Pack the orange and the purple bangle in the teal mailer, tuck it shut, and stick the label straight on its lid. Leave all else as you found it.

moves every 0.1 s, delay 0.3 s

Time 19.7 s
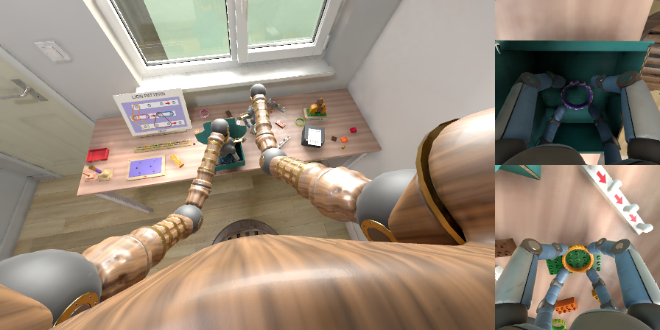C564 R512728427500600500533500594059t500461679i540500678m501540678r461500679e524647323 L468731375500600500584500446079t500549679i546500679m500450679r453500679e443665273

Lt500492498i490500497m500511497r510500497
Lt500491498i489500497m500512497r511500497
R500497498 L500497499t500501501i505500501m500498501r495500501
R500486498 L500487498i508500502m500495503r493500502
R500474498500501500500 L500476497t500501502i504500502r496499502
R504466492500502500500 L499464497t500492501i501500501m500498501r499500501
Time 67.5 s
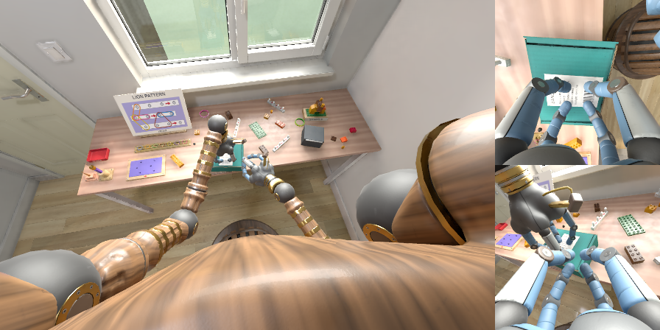C564 R499701353447544573560580496022t500479679i520500679m500521679r479500679e588656212 L467716369500600501575501434042t500531679i530500678m500469678r469500679e439667270

L500496490
L500500489
L500506492
L500507496
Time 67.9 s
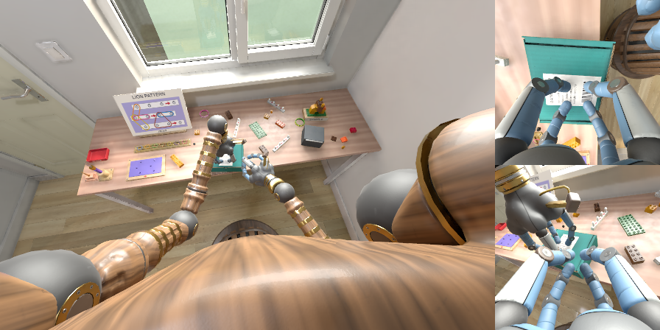C564 R499701352447544573560580496022t500479679i520500679m500521679r479500679e588656212 L467715366500600500575500434042t500531679i531500679m500469679r469500679e439667268

L500505498
hold
hold
L499505498
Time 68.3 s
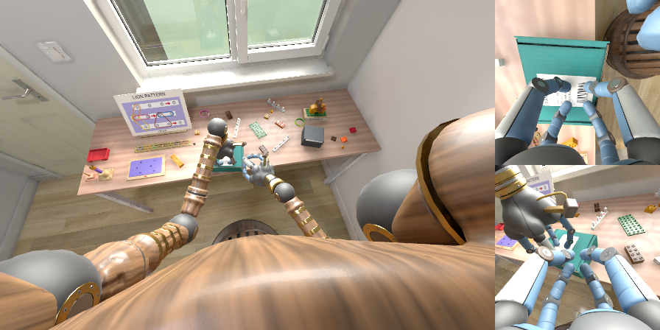C564 R499701353447544573560580496022t500479679i520500679m500521679r479500679e588656212 L467716365500600501575501434042t500531679i530500678m499470679r469500679e439668266

hold
Li501499501m502499501
L499499498t500506500i507499501m502493501r494500500
L498488499t500511500i513498501m502487501r491500500
L490476507499501500500t500508500i512499500m501488500
L478469516t500503500i505500500m499495500
L476474517500501500500i500501500m499500500
